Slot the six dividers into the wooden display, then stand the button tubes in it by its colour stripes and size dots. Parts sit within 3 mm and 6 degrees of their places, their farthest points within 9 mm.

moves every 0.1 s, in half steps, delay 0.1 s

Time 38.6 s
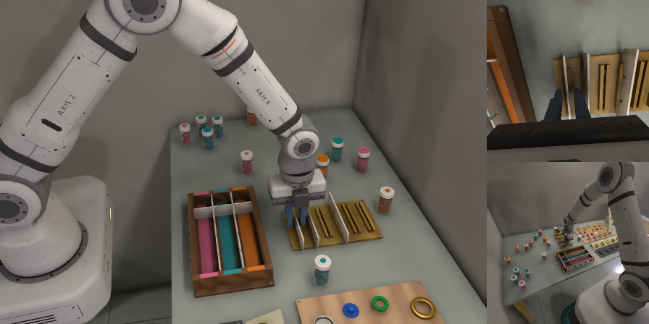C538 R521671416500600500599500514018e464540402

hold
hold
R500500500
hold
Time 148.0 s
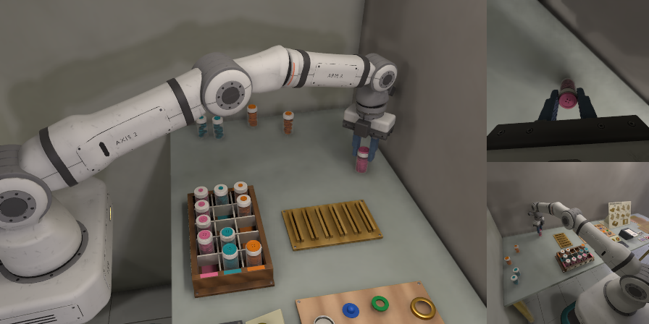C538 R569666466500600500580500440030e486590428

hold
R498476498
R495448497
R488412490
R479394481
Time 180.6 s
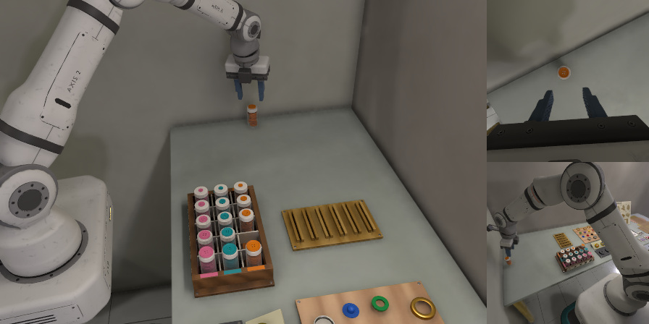C538 R499650521504598520598500479050e446548447

R501524520
R501508506
hold
hold
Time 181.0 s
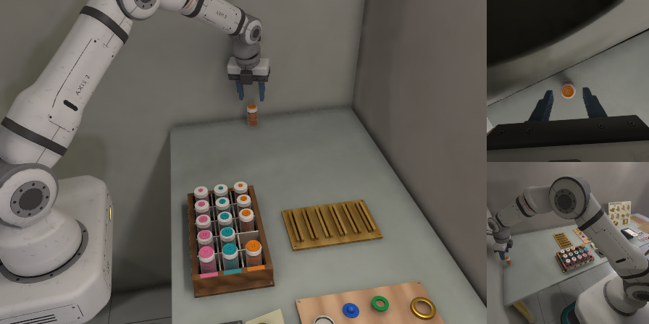C538 R499654526504598520598500479050e446551449

R500500500
R500512500
R500532500
R500548500
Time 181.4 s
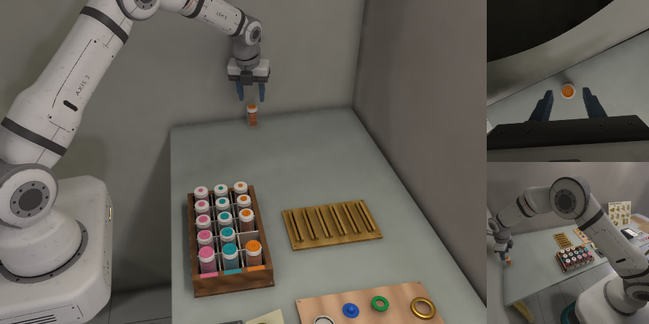C538 R499656526504598521598500479050e447552450

R500554500
R500544500500500500476
R500528498
R500512500
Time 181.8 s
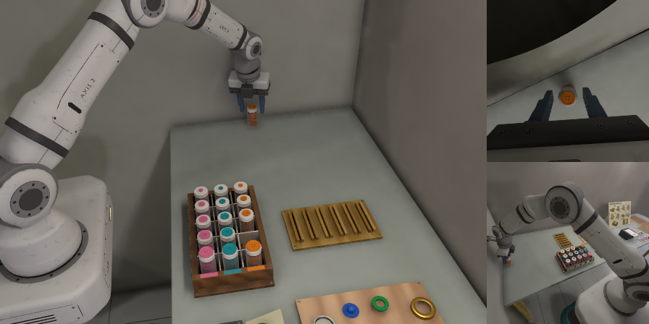C538 R499666526504598520598500479050e449556452

hold
hold
R500500500
hold
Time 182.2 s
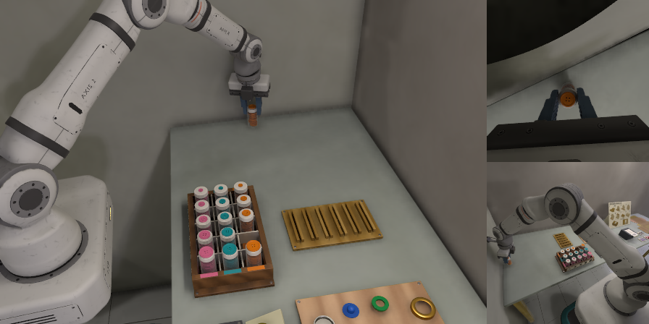C538 R499666526504598520598500479030e449557452

hold
R500500500500500500495
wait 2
R500480498
R499454496
R500420488
R498400476
R498394460
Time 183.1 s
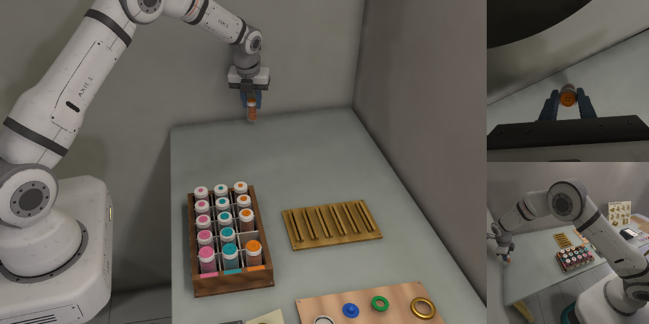C538 R499658525504598520598500479030e447552450

R497402440500502500500
R497420422500506500500
R496438406500510500500
R497460393498512500500
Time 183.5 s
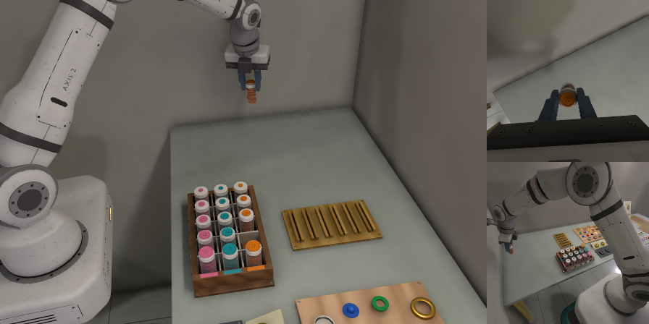C538 R499639514505598521598500478030e442539438

R498476387498512500500
R497490385498512500500
R497496383500512500500
R497500383500512500500
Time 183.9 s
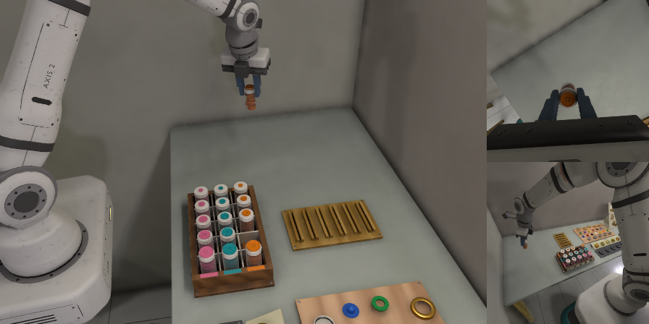C538 R498633489507598520595500469030e435526421

R497500383498512500500
R497500383498512500500
R497500383498512500500
R497500383500512500500
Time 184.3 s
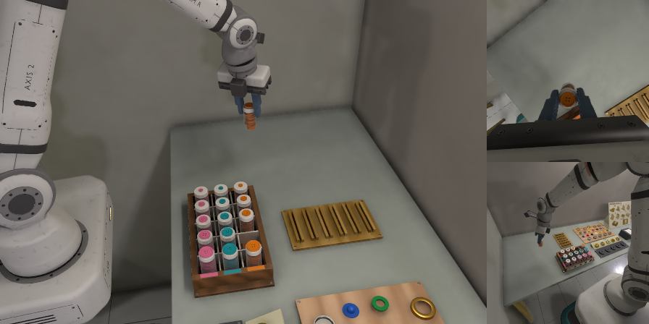C538 R498633469508598520593500462030e431522412

R497500383498512500500
R495500383498512500500
R497500383498512500500
R497500385500512500500
